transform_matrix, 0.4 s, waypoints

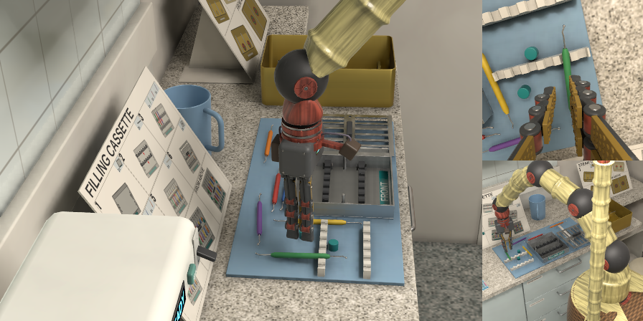R 718 -24 81, -1 0 -100, 46 89 -1, 17. Camera 934 1060 884, -9 -85 -52, -99 13 -4
matrix: -0.888 0.459 -0.007 0.718 0.459 0.888 -0.005 -0.024 0.004 -0.008 -1.000 0.081; gripper: 0.017

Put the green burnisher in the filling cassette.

matrix: -0.915 0.402 -0.001 0.725 0.402 0.915 -0.001 -0.018 0.000 -0.001 -1.000 0.068
